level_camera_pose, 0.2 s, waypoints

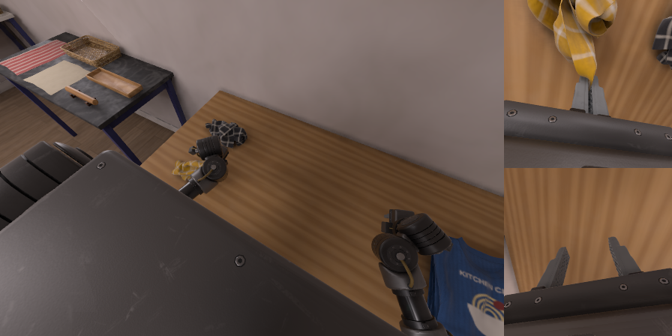R 457 655 183, 27 91 32, -15 37 -92, 59. L -139 706 454, 0 97 25, 49 -22 85, 2. Base. Head 31 57. Camera 1627, 0 84 54, 100 0 0
R614664296527591532485537408059 L465677363500597525549478585002 B500500500 E500500

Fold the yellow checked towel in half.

L468671364501595531549473583001 E498500
